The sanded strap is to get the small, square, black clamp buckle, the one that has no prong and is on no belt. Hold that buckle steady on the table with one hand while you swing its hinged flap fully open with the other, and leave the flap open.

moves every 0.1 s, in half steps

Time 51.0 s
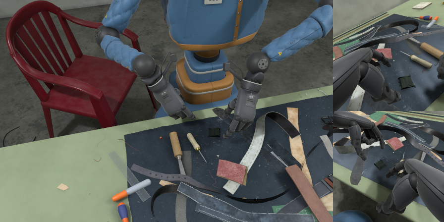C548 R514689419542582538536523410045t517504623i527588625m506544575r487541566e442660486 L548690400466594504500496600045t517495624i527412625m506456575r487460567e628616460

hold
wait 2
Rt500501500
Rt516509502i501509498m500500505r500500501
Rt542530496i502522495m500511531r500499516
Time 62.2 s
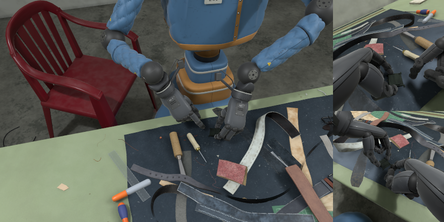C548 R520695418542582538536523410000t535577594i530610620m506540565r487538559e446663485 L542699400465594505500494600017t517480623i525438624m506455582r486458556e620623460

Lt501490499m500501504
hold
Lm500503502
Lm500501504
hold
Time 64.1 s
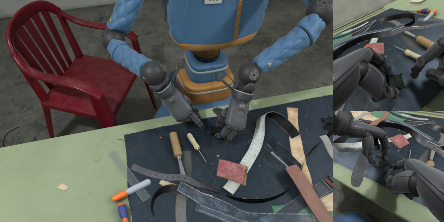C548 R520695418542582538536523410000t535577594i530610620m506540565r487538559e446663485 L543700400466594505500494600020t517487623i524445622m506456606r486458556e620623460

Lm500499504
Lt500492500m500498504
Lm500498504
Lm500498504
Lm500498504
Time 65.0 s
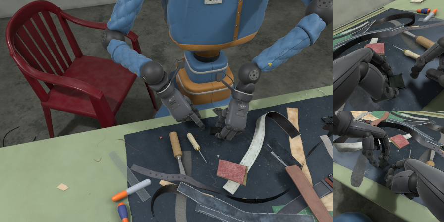C548 R520695418542582538536523410000t535577594i530610620m506540565r487538559e446663485 L542700399466594505500494600022t517488623i524445622m506453615r486458556e620623460

Lm500496504
Lm500495505
Lm500493505
R504500501 Lm500491506
R519506503500502500500 Lm500489506
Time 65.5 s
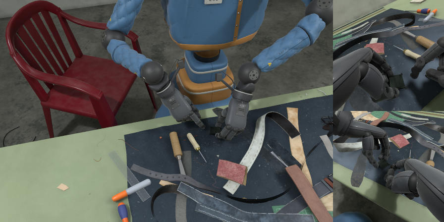C548 R520696418542582538536523410000t535577594i530610620m506540565r487538559e447663485 L542700399466594505500494600022t517487623i524445622m506453617r486458556e620623460

R531512502
R529510501500502500500 Lm500489506
R520506500 Lm500488506
R518502499
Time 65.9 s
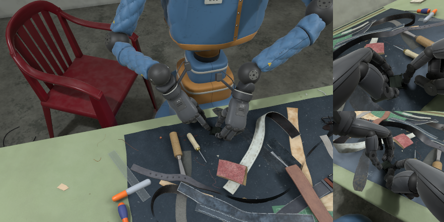C548 R526698418543582537534523409000t535577594i529608621m506540565r487538559e451666484 L543700400466594505500494600023t517487623i524444622m506452617r486458556e620623460

R520504500
R523504502 Lm500489506
R525506503i501505499
R525504503i501508498 Lm500490506
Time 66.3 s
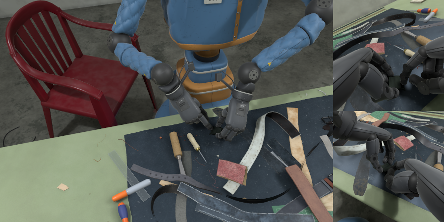C548 R528697417543583535533522408000t535577594i529603622m506540565r487538559e453666484 L543700400466594505499495600024t517488623i524444622m506451617r486458556e620623460

R521502504i501509498 Lm500492505
R519500505i501512496 Lm500494504
R521498504i502515495 Lm500496504
R519494505i502517494 Lm500497503
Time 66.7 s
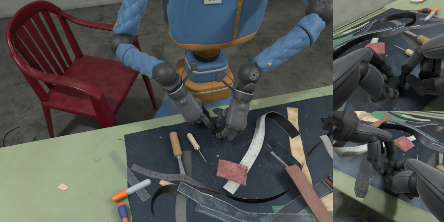C548 R530697417543583536532523408000t535577594i528599624m506540565r487538559e454667483 L543700399466594505499495600025t515489623i524445621m506451617r486458556e621623460

R519492505i502519493 Lm500498503
R519490503i502520492 Lm500499503
R519488503i502521492 Lt502491500
R516486501i502521491 L491522516m500499503
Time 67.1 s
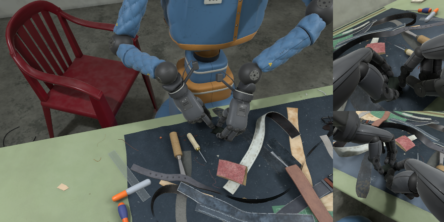C548 R530696417542583537532525409000t535577594i529601624m506540565r487538559e454667482 L543700399466594505499495600025t515491623i524446621m506452617r486458556e621623460

R516486499i502522490 Lm500497503
Ri502523490 Lm500496504
R514490497i503523490 Lm500493505
Lm500491505
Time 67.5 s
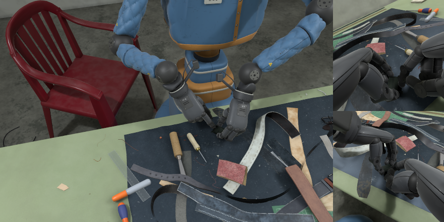C548 R530695417542583538533525409000t535577594i529602623m506540565r487538559e454666481 L543700399466594505499495600025t515491623i524447621m506453617r486458556e621623461

Ri502522490 Lm500489506
Ri502523490 Lm500488506
R516488497497500494500i503524489
R520486498497504494500
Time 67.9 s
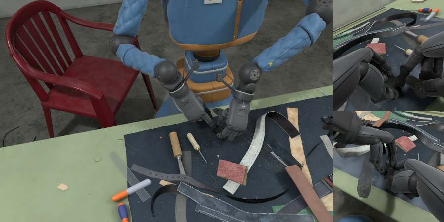C548 R531695417543582537532525409000t535577594i529605623m506540565r487538559e455666481 L543700399466594504499495600026t515491623i524446621m506452617r486458556e621623461

R518488499497506496500i503523488
R509490502500508500500i500496502 Lm500497504
R505490503500508500500i499491505
R507490503500508500500i499490506 Lm500496504
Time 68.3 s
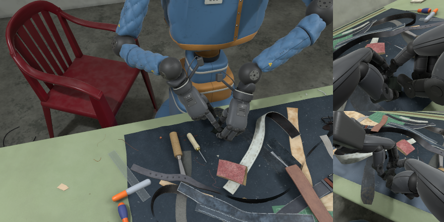C548 R534693417546582534527523407000t535577594i531620616m506540565r487538559e457668482 L543700399466594505500495600025t515491623i524446621m506453618r486458556e621623460

R505492503500506500500i499490505 L493522516m500493505
R503492504500504500500 Lm500491505
Lm500489506
R500496502 Lm500488506
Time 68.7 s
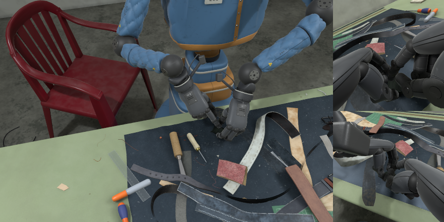C548 R535691417547582532524524406000t535577594i530611621m506540565r487538559e457668483 L543700399466594505500495600025t515491623i524446621m506452618r486458556e621623460

hold
hold
R500504510500514500500
R501512516498526500500
R503516516498528500500
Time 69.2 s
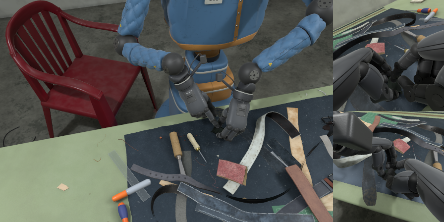C548 R535692418549582529517524404000t535577594i530610621m506540565r487538559e458670487 L543700399466594505500495600025t514490623i524446621m506452617r486458556e621623460

R506518511500526500500
R508518509500522500500
R505516507500516500500i500501499
hold
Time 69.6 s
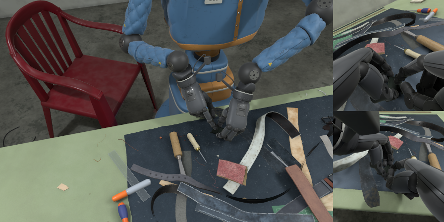C548 R536696420554582517498522403000t535577594i530611621m506540565r487538559e462673494 L543700400466594505500495600025t514490623i524446621m506451617r486458556e620623460

R499510504502502502500i500500499
R491504506i500499500
R485500507 Lm500490506
R481500508i500498501
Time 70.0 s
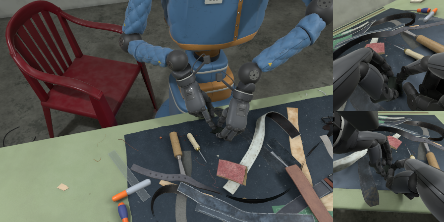C548 R536696421554582516497522402000t535577594i530612619m506540565r487538559e461673495 L543700400466594505500494600025t514490623i524446621m506451617r486458556e620623460

R481500510i500498501
R489498506i500499501
hold
hold
